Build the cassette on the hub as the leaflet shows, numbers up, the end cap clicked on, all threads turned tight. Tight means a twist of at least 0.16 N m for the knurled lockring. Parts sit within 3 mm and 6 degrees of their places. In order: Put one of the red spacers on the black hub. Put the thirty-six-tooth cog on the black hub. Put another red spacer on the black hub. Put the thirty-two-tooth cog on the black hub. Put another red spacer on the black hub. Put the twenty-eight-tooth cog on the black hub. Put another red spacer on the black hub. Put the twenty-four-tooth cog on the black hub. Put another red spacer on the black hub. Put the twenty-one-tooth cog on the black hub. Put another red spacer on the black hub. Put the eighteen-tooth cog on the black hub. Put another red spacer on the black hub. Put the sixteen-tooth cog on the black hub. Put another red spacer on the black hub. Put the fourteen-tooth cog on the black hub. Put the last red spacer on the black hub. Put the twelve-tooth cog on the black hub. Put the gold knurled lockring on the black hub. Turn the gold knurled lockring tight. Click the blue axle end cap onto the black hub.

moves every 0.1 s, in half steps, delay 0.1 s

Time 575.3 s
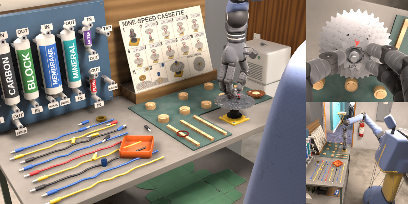C524 R567643591500600500424500435031t500471677i515524679m485525679e672541575

hold
Rt500488501i500509501m500509501
Rt500487501
Rt500486501
R501496498t500488500i500508500m500508500
Rt500489499i500507499m500506499
Ri500506499m500506499
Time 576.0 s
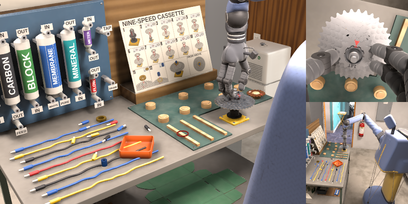C524 R567643591500600500424500435053t500458678i515533680m485533680e672541575

Ri500506499m500506499
Ri500507499m500507499
Ri500507499m500507499
Ri500508499m500508499
hold
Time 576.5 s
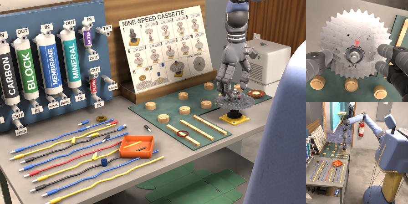C524 R567643591500600500424500435071t500450677i515543679m485543679e672541575

hold
R499488497
R499478497
R499466496
R501460496e507486492
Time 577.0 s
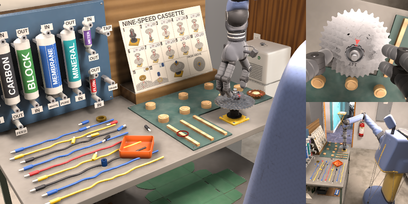C524 R567641591500600500424500435076t500450677i515548678m485548678e672541575

R501472498e504486493
R499486497
hold
hold
R494488494t500504498i500496497m500496497
